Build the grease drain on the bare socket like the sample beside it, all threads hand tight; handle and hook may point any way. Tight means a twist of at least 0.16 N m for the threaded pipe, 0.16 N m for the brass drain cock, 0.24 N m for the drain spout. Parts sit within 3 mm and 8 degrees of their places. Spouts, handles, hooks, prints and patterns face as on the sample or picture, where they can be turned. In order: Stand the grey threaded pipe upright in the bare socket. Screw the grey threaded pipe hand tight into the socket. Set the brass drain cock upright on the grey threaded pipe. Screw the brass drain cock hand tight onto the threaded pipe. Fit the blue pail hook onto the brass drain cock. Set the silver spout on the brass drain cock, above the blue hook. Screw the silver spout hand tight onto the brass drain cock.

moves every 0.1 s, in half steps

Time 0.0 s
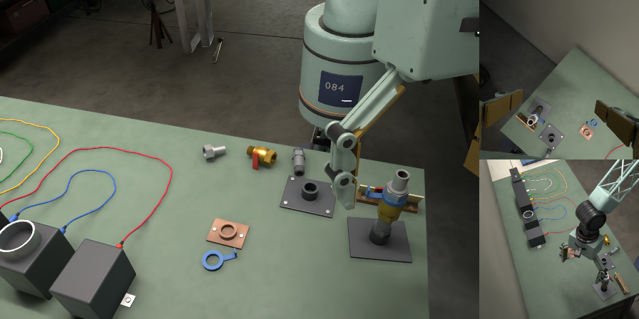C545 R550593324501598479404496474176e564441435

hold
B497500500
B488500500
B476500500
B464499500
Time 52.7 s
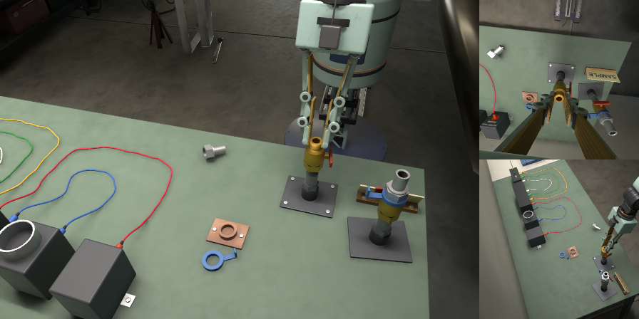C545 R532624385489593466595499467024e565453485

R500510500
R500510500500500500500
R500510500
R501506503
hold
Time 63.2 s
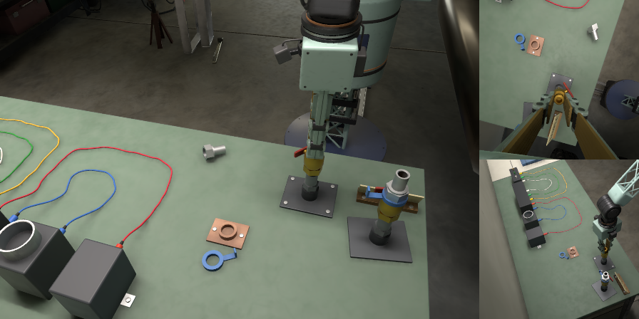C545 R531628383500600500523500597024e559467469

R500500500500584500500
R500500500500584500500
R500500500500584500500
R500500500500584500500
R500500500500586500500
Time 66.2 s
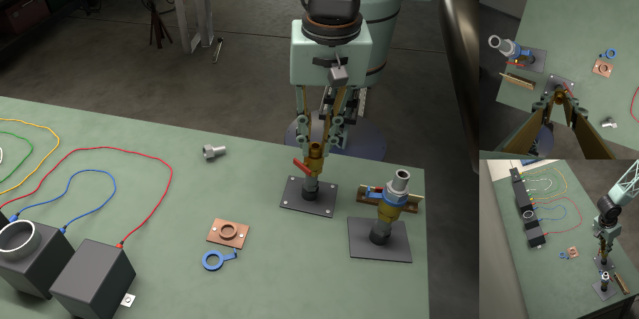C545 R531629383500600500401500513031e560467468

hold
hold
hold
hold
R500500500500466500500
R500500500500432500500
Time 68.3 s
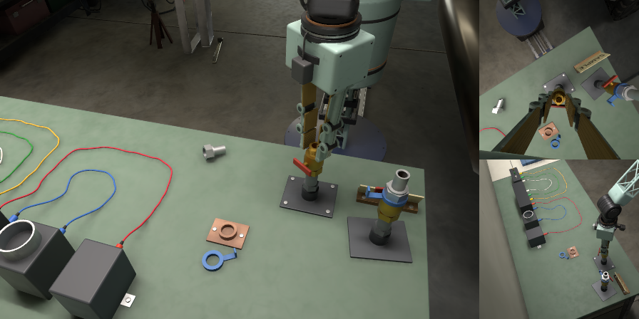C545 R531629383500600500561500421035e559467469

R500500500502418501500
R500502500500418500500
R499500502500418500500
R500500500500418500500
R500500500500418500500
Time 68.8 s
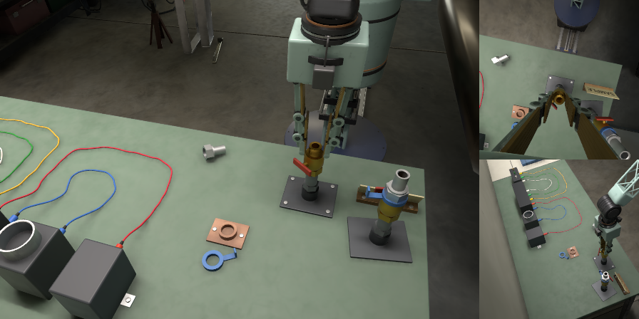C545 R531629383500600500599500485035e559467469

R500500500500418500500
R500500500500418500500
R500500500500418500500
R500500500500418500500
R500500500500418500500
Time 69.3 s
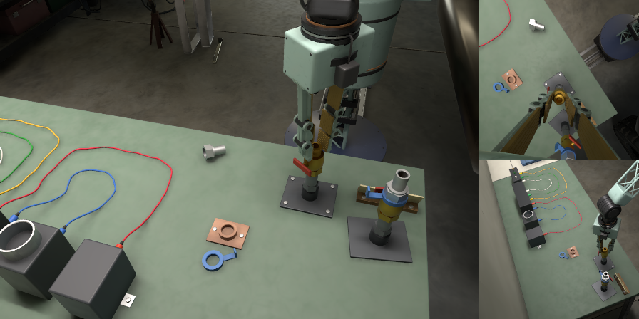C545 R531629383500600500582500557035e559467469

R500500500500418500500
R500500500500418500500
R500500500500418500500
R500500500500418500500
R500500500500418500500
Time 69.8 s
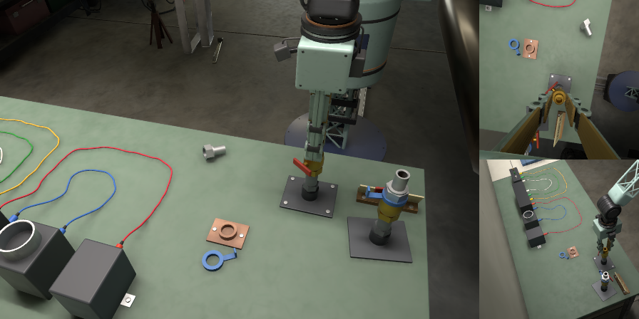C545 R531629383500600500520500598035e559467469

R500500500500418500500
R500500500500418500500
R500500500500422500465
R500500500500446500500
R500500500500474500500
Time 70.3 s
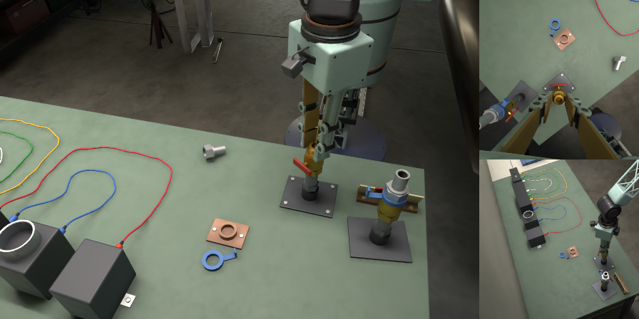C545 R531629383500600500454500589035e559467469

R500500500500498500500
R500500500500516500500
R500500500500542500500
R500500500500566500500
R500500500500580500500
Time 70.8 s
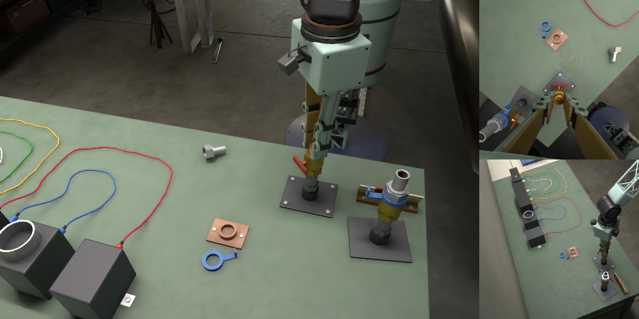C545 R531629383500600500477500597024e559467468

R500500500500582500500
R500500500500582500500
R500500500500582500500
R500500500500582500500
R500500500500582500500
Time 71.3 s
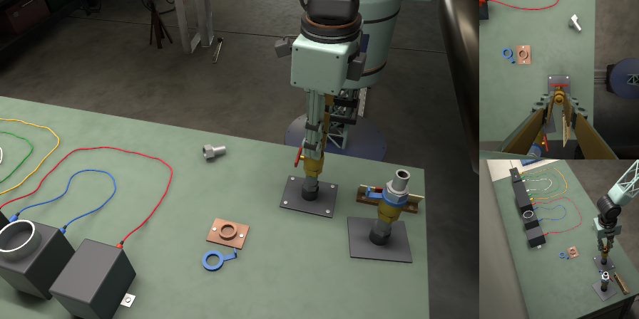C545 R531629384500600500551500586024e559467468

R500500500500582500500
R500500500500580500500
R500500500500580500500
R500500500500582500500
R500500500500582500500
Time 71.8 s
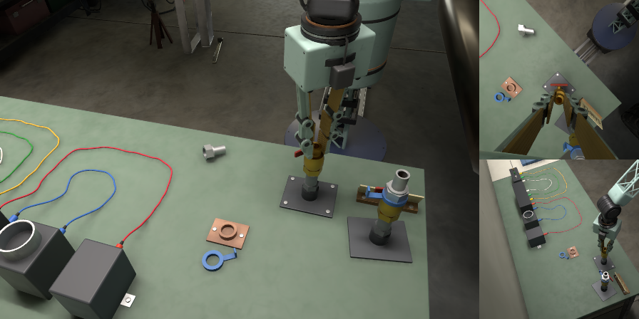C545 R531629384500600500596500528024e559467468

R500500500500582500500
R500500500500582500500
R500500500500582500500
R500500500500582500500
R500500500500582500500
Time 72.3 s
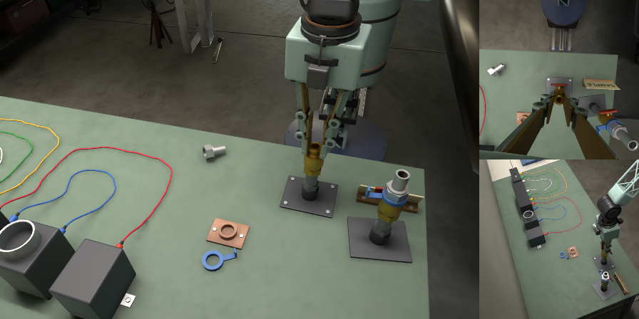C545 R531629384500600500589500454024e559467469

R500500500500582500500
R500500500500582500500
R500500500500582500500
R500500500500582500500
R498500499500580500500
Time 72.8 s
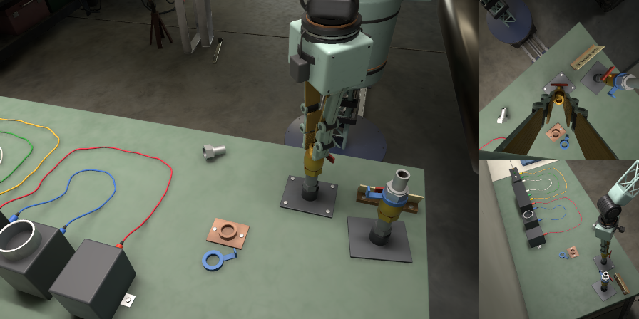C545 R531629384500600500533500406024e559467469

R500500500500582500500
R500500500500582500500
R500500500500582500500
R498500499500580500500
R500500500500582500500
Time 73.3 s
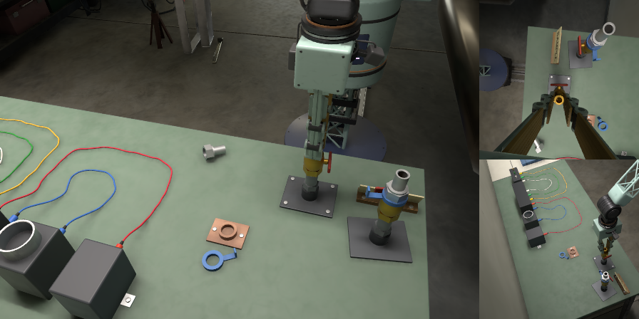C545 R531629383500600500460500408024e559467468

R500500500500582500500
R500500500500582500500
R499500502500582500500
R499500502500580500500
R500500500500580500500
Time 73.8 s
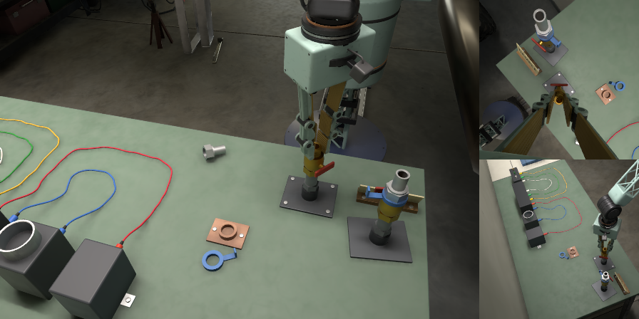C545 R531629383500600500408500461024e559467468

R500500500500582500500
R500500500500580500510
R499500502500554500500
R500500500500522500500
hold
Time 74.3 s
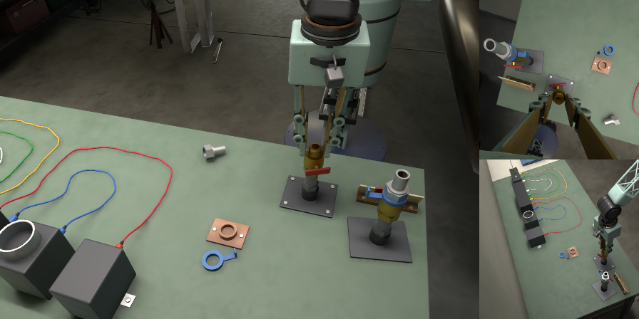C545 R531629384500600500401500515035e559467468

hold
hold
R500500500500466500500
R500500500500432500500
R500500500500418500500
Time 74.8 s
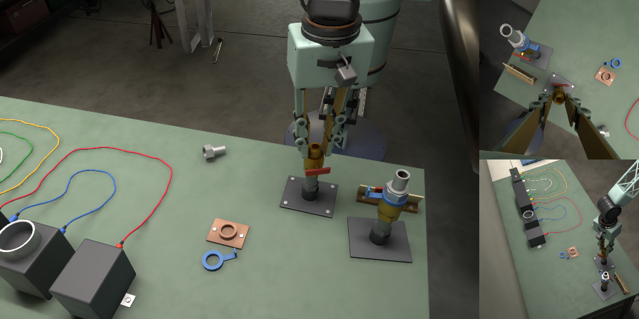C545 R531629383500600500401500483035e559467468

R500500500500418500500
R500500500500418500500
R500500500500418500500
R500500500500418500500
R500500500500420500500
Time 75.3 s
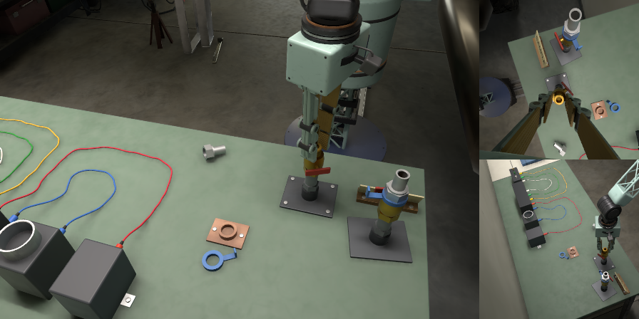C545 R531629383500600500440500420035e559467468

R500500500500418500500
R500500500500418500500
R500500500500418500500
R500500500500418500500
R500500500500420500500
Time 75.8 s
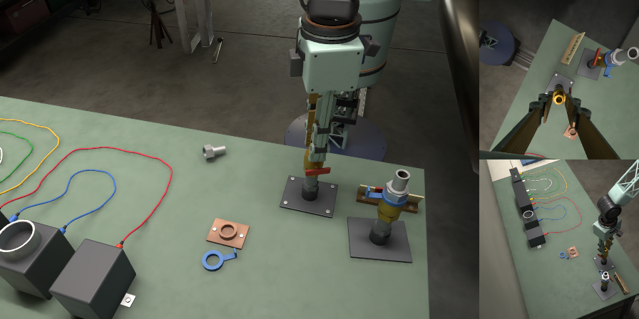C545 R531629383500600500511500401035e559467469

R500500500500420500500
R500500500500418500500
R500500500500418500500
R500500500502418501500
R500500500502418501500
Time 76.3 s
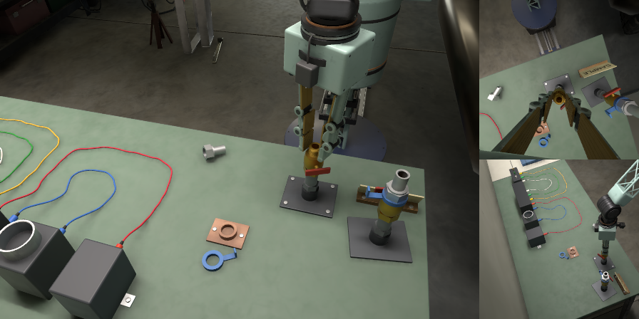C545 R531629383500600500576500435035e559467468

R500500500500418500500
R499500502500420500500
R500500500500420500500
R501500498500418500500
R500500500500418500500
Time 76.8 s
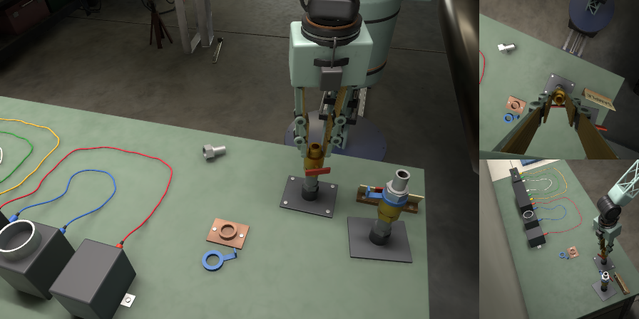C545 R531629383500600500600500505035e559467468

R500500500500418500500
R500500500500420500500
R500500500500418500500
R500500500500418500500
R500500500500418500500
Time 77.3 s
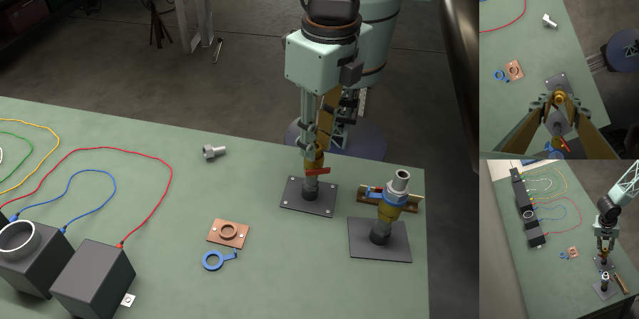C545 R531629383500600500569500572035e559467468

R500500500500418500500
R500500500500418500500
R500500500500420500500
R500500500500420500500
R500500500500418500500
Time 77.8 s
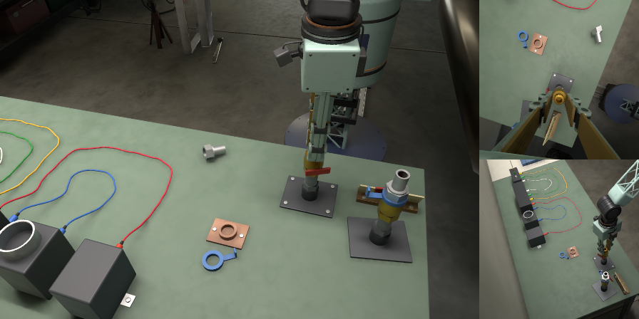C545 R531629383500600500501500600035e559467468

R500500500500418500500
R500500500500418500500
R500500500500420500465
R500500500500438500500
R500500500500466500500
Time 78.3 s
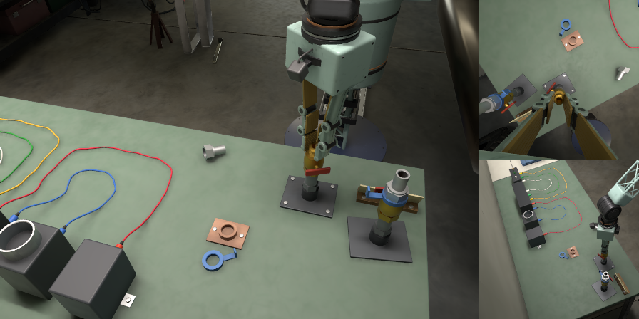C545 R531629383500600500440500580025e559467468

R500500500500492500500
R500500500500510500500
R500500500500534500500
R500500500500560500500
R500500500500576500500
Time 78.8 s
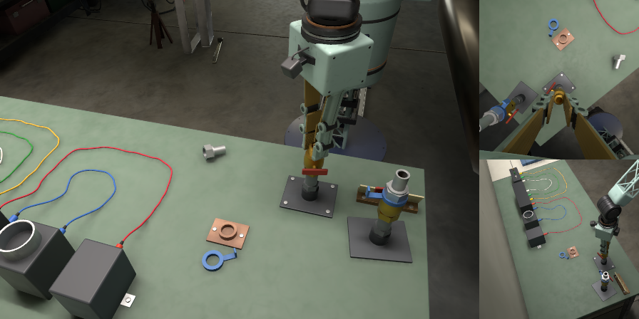C545 R531629383500600500465500594024e559467468

R500500500500582500500
R500500500500582500500
R500500500500582500500
R500500500500582500500
R500500500500582500500
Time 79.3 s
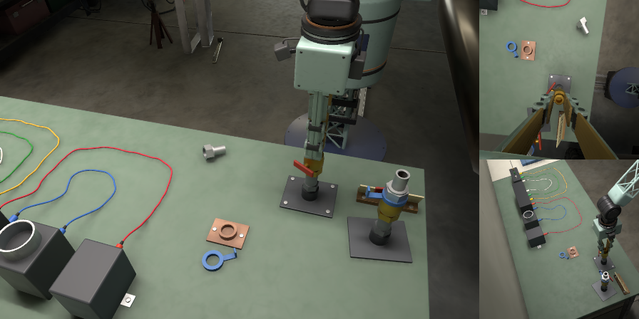C545 R531629383500600500540500592024e559467468

R500500500500582500500
R500500500500582500500
R500500500500580500500
R500500500500582500500
R500500500500582500500
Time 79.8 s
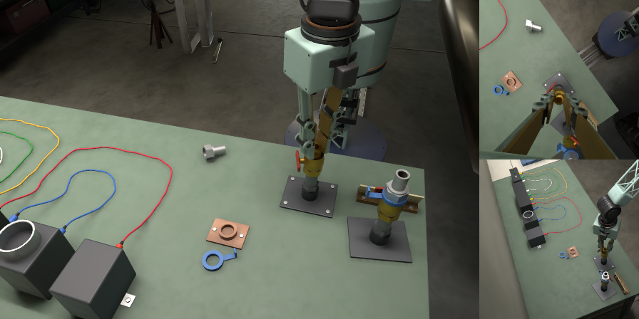C545 R531629384500600500592500539024e559467468

R500500500500582500500
R500500500500582500500
R500500500500582500500
R500500500500580500500
R500500500500582500500
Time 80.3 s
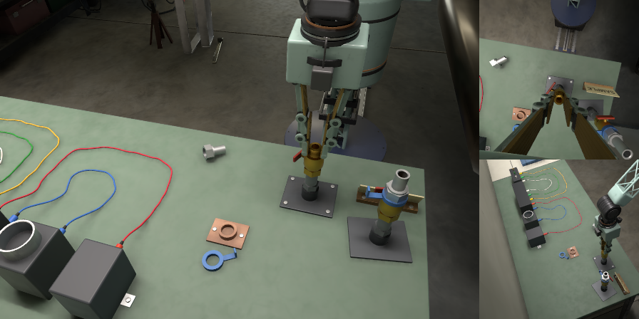C545 R531629384500600500594500466024e559467468

R500500500500582500500
R500500500500582500500
R500500500500582500500
R500500500500582500500
R500500500500582500500
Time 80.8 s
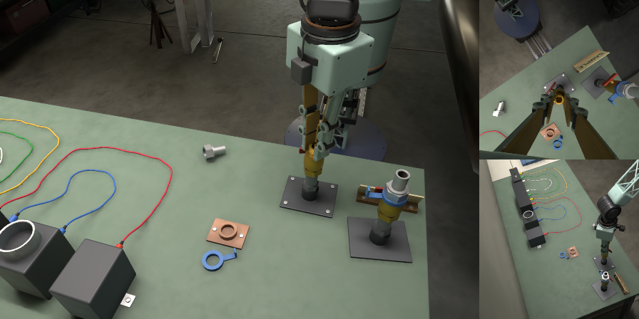C545 R531629384500600500545500411024e559467468

R500500500500582500500
R500500500500582500500
R500500500500580500500
R500500500500582500500
R500500500500582500500
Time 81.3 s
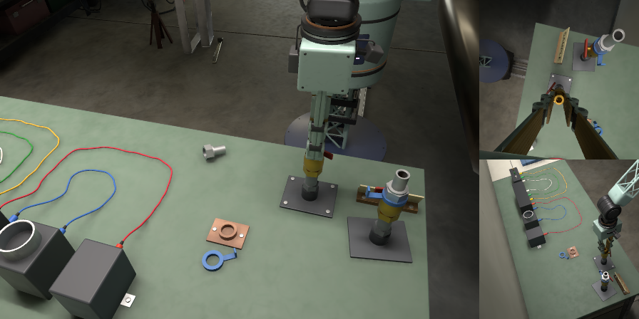C545 R531629383500600500471500404024e559467468

R500500500500582500500
R500500500500582500500
R500500500500582500500
R500500500500582500500
R500500500500580500500
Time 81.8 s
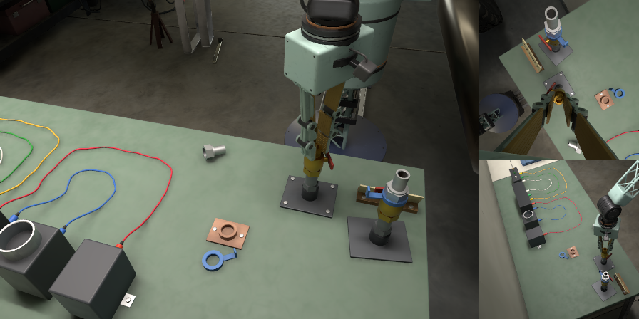C545 R531629383500600500413500450024e559467468

R500500500500572500500
R500500500500562500500
R500500500500550500500
R500500500500534500500
R500500500500518500500
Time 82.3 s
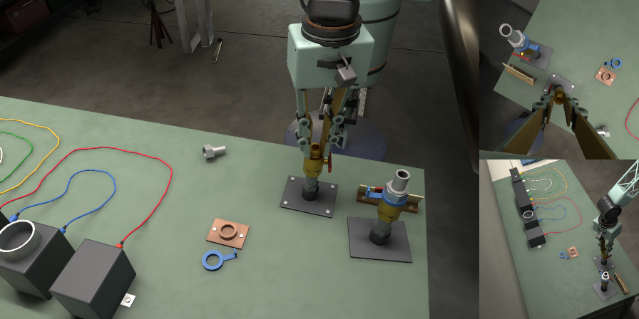C545 R531629383500600500400500492025e559467468

hold
hold
R500500500500502500516
hold
hold
hold
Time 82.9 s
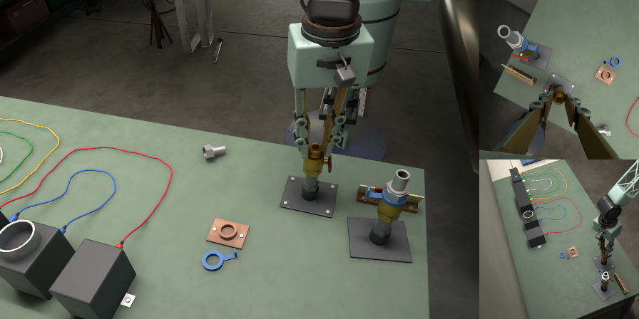C545 R531629383500600500400500494040e559467468

hold
hold
R500490500500500500510
R498478499
R492456497495496497500
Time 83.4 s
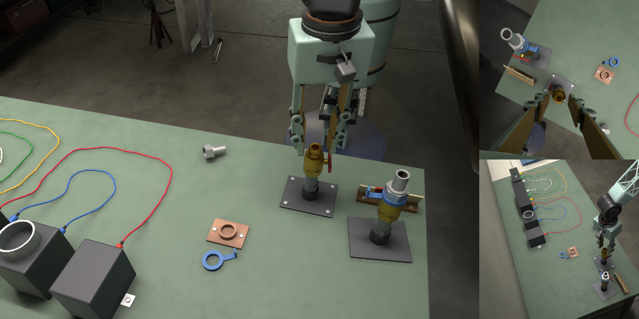C545 R531626383500600500400500493051e560466469

R484442494489492495500
R474436492479486491500
R464448486474482488500
R450468478471480486500
R440488472471480486500
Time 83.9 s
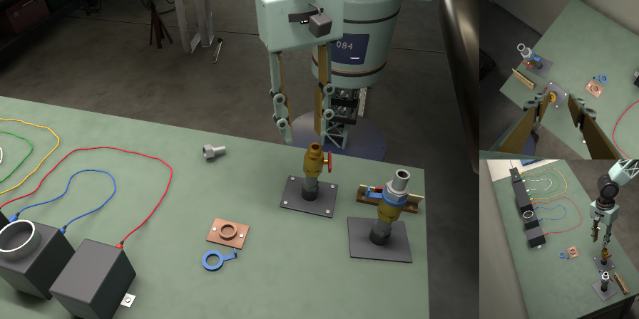C545 R522614379510598481403506478051e553459480

R431508466471482486500
R423522463472482488500
R418538460472482488500
R417546459472482488500
R415554458472484488500
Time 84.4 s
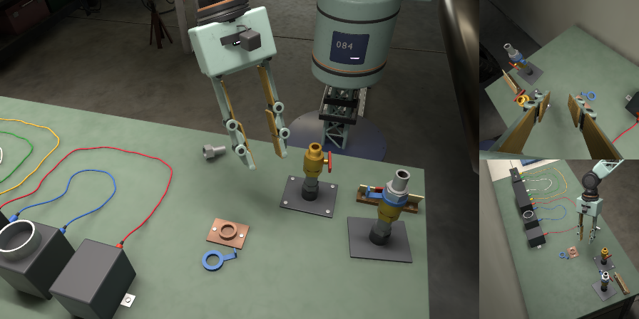C545 R502621370525589463409509460051e533469478

R418560457472486488500
R420564458472486488500
R422566458471484490500
R425568457471484490500
R431568459469484489500
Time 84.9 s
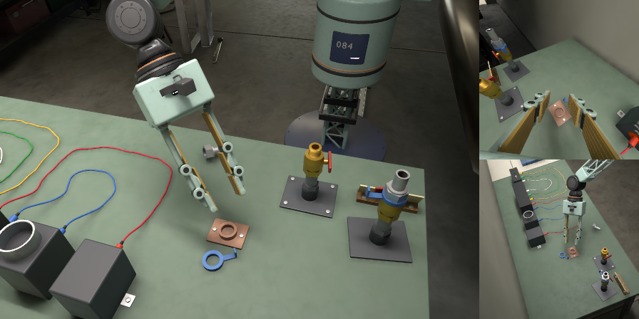C545 R482638359541576450417508445051e509494471

R439566462467484488500
R448562466467484488500
R459558468470486487500
R471554471472488488500
R486540478478492493500
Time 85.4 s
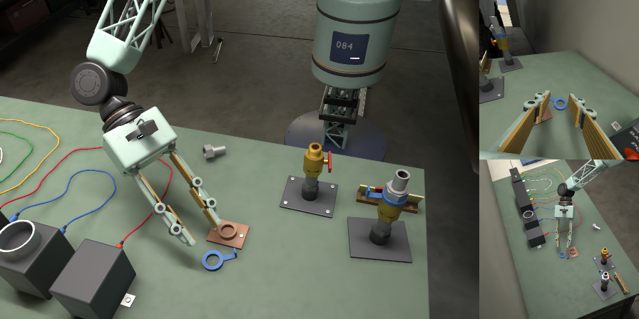C545 R471652350556559442427502431051e489527467

R494526487
R500512493
hold
hold
hold
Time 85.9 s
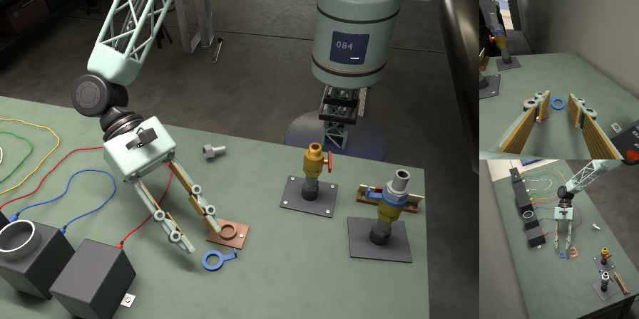C545 R471654349557556440427500431051e487533466

R504512493
R511526488
R517540482
R518542481
R516532484
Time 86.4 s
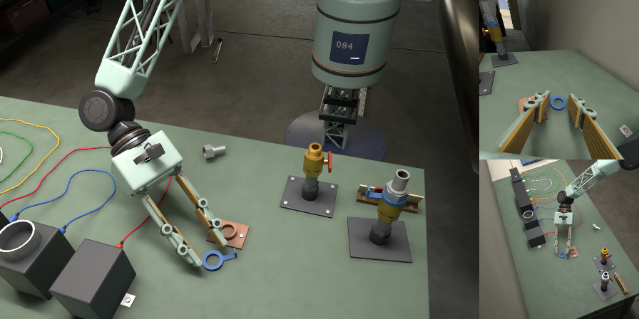C545 R474663345557557440428500431051e488538463

R508518491500502500460
R502504497500502500460
R500504500500500500460
R500504500500500500460
R500502500500500500490
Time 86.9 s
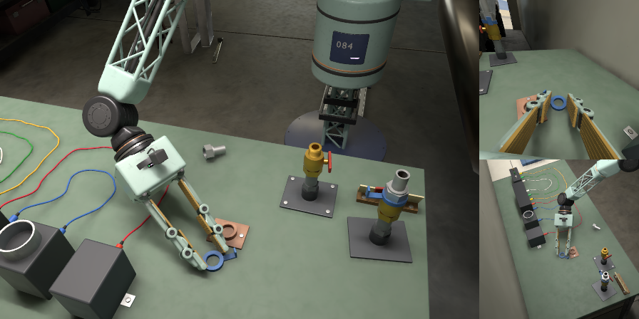C545 R475664345557556440427500431042e488540462

R500502500500500500490
R500502500500500500490
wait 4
R502494501
R505482503500502500500
R514460512497506498500
R524440521495512497500
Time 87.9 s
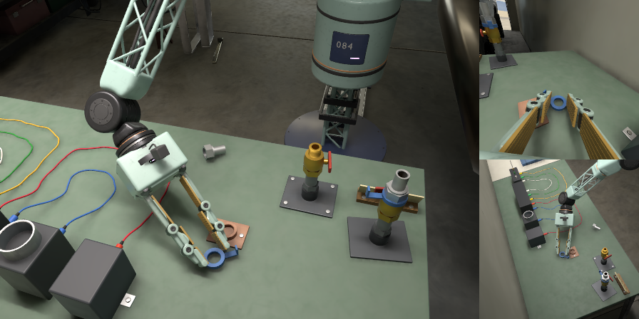C545 R476660345556555438426500433042e489535463

R540426534494514494500
R552422542496514495500
R558424546499510494500
R564426548502508494500
R568432550503506495500
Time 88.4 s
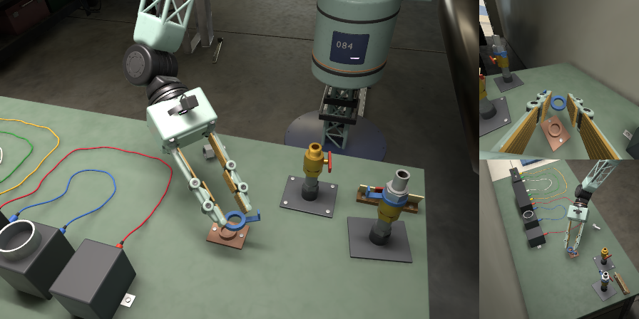C545 R489641356547550427416500446042e499505471

R569434551503504495500
R569436551502504497500
R572438550502504497500
R577442551502504497500
R577446554503506499500
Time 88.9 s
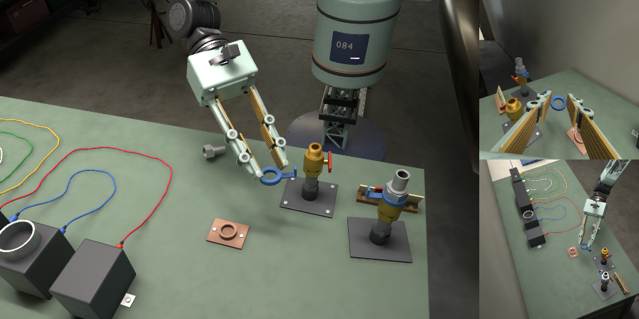C545 R508625370541550424411501454042e513481481

R578452557503506499500
R580460556503506502500
R573480549507508504500
R564498540508508506500
R544516527508504503500
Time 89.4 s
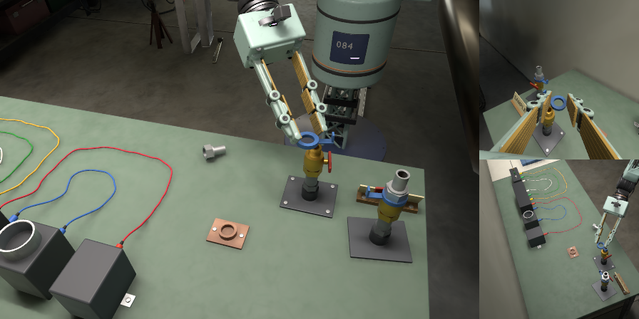C545 R527617384530554421407498463042e529463489

R526526515506500499500
R511524505
R504514501502498497500
hold
R500502500
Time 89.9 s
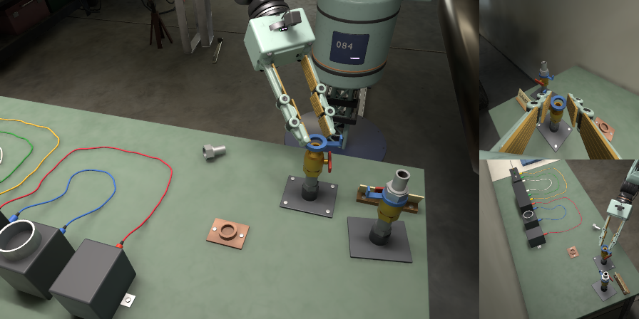C545 R530622386531556423407501463042e529465487

hold
hold
hold
R500504500
R500508500
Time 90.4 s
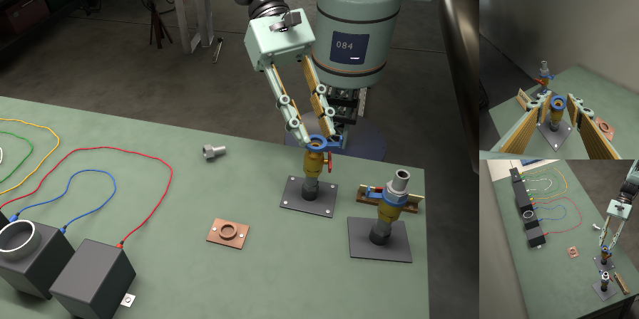C545 R530622386531556423407501463042e529465487

R500510500499500502500
R502510501
R502510501
R500512500
R500512500
